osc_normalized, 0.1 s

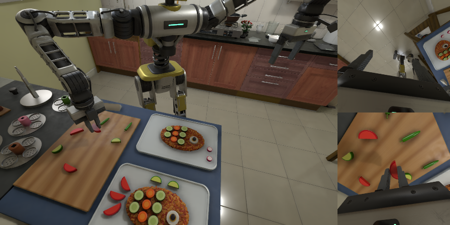R 292 -436 884, 0 0 -100, -36 93 0, 20. L 439 322 1122, 0 0 -100, 0 -100 0, 110. Base. Camera 776 -356 1357, -65 34 -68, 42 90 5

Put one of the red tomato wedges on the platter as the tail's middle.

[0.035, 0.144, -0.001, -0.004, 0.001, 0.065, 0.66, 0.000, 0.000, 0.000, 0.000, 0.000, 0.000, -1.00, 0.000, 0.000, 0.000]
